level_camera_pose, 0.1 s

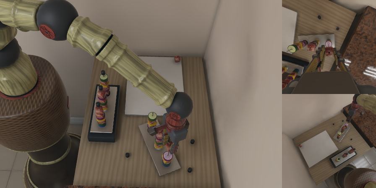R 124 946 442, 1 100 1, 36 0 -93, 30. Base. Camera 1138, 1 81 58, 100 -1 0
R531736361501600501536500407030 B500500500

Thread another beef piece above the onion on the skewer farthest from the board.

R531747361501600500536500407027
